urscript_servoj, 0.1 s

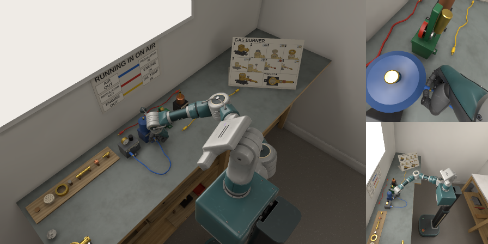R joints 78 31 -100 74 -111 76 -32, 634 -140 25, 21 42 -89, -5 -90 -44, 1, tips 18 34 107, 19 56 108, 7 45 62, -10 43 56, -22 42 51. Torso joints 761. Base. Camera -106 364 1227, 46 -45 -77, -72 -69 -3
servoj([1.3568, 0.5430, -1.7391, 1.2994, -1.9326, 1.3198, -0.5551])
rq_move(251)
set_thumb([0.018, 0.034, 0.107])
set_index([0.019, 0.056, 0.108])
set_middle([0.007, 0.045, 0.062])
set_ring([-0.010, 0.043, 0.056])
set_little([-0.022, 0.042, 0.051])
set_torso([0.761])
set_base([0.000, 0.000, 0.0000])

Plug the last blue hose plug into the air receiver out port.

servoj([1.3550, 0.5277, -1.7351, 1.2700, -1.9272, 1.3210, -0.5567])
rq_move(254)
set_thumb([0.020, 0.048, 0.100])
set_index([0.021, 0.044, 0.101])
set_ring([-0.010, 0.042, 0.056])
set_little([-0.021, 0.041, 0.051])
set_base([0.000, 0.000, 0.0001])
